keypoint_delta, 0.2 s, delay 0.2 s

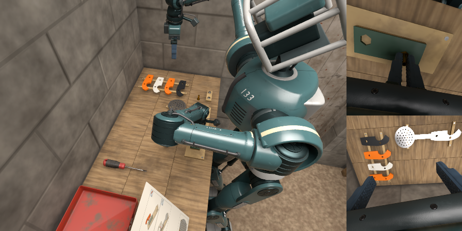R 10 503 851, 0 100 0, -4 0 -100, 110. L 114 835 581, -1 100 1, -19 1 -98, 9. Base. Camera 878, 1 75 66, 100 -1 0

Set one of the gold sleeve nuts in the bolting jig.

R500500500 L500500500497500483503500517 B500500500
